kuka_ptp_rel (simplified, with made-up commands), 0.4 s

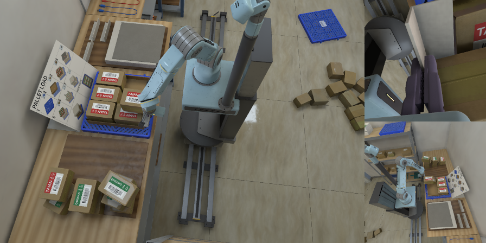R joints -68 30 -21 123 4 31 123, 340 319 163, 9 -3 -100, 99 -4 9, 2. Torso joints 592. Base. Camera 120 855 1391, 4 -39 -92, -99 -10 0

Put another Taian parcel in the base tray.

PTP_REL {A1 0.44, A2 -1.12, A3 -0.34, A4 2.30, A5 0.08, A6 -1.58, A7 -0.31}
GRIP(0.0)
